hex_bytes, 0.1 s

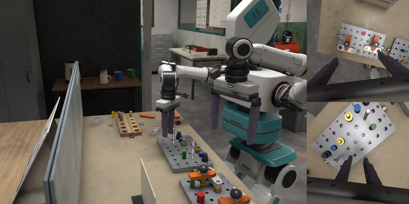R 65 521 1176, 0 100 -1, -60 -1 -80, 36. L 241 350 792, 0 100 0, -59 0 81, 128. Base. Camera 1476, 0 30 95, 100 0 0

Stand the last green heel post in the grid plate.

69078E7FC800800800B82800800800800800800000800800800
